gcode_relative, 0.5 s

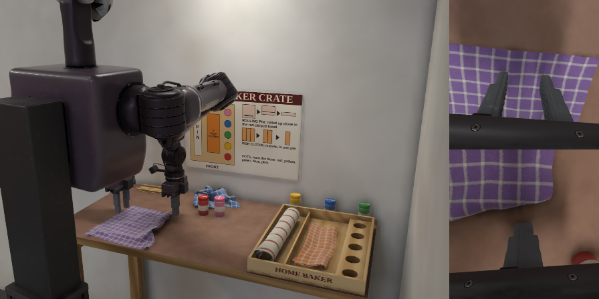R 448 37 34, 0 0 -100, 99 16 0, 0. L 376 221 38, 0 0 -100, 100 7 0, 36. Base. Camera -674 -824 672, 83 49 -28, 51 -86 0

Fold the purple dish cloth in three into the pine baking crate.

T1 G91 G1 X-0.8 Y8.1 Z-15.0
T2 G91 G1 X0.0 Y-0.1 Z-21.1 A0.0 B0.0 C-0.3 S36.4
